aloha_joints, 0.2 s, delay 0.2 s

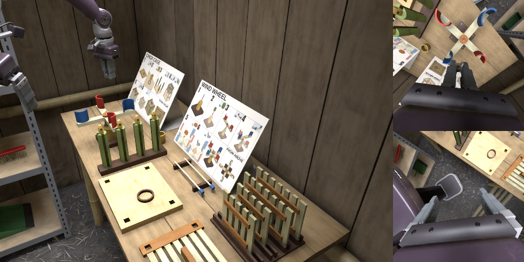R joints 0 3 -3 132 26 49 94, 333 -117 447, 2 32 -95, 93 -36 -10, 94. L joints 31 41 8 86 0 45 25, 457 425 304, -1 0 -100, -82 57 0, 16. Torso joints 877. Base. Camera 704 -807 747, 8 86 -51, 100 -9 -1
[0.535, 0.722, 0.141, 1.502, -0.002, 0.782, 0.433, 0.17, 0.004, 0.057, -0.045, 2.307, 0.446, 0.853, 1.649, 1.00, 0.877, 0.000, 0.000, 0.000]

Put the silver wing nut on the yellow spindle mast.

[0.535, 0.714, 0.177, 1.545, 0.008, 0.706, 0.666, 0.00, 0.005, 0.058, -0.045, 2.306, 0.446, 0.853, 1.648, 1.00, 0.877, 0.000, 0.000, 0.000]
